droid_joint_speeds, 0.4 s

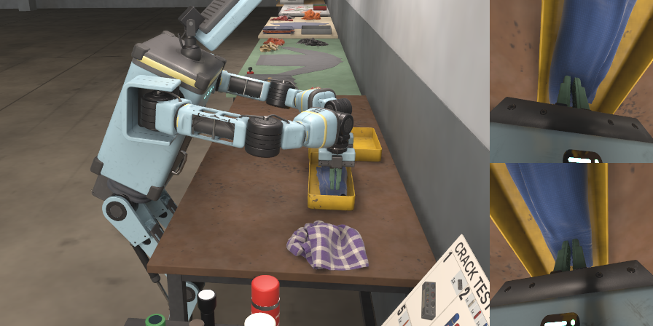R joints 109 23 -91 75 -95 85 -37, 584 -126 31, 0 0 -100, 100 0 0, 6. L joints 101 6 -76 62 72 -94 -36, 591 30 31, 0 0 -100, -100 0 0, 6. Torso joints 418. Base. Camera 493 -1640 701, -12 92 -37, 99 12 -1

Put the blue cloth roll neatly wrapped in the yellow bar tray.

[0.02, 0.00, 0.01, 0.00, 0.01, 0.02, 0.00, 0.93, 0.02, 0.00, 0.01, 0.00, 0.01, -0.02, 0.00, 0.93, 0.000, 0.000, 0.000, 0.000]
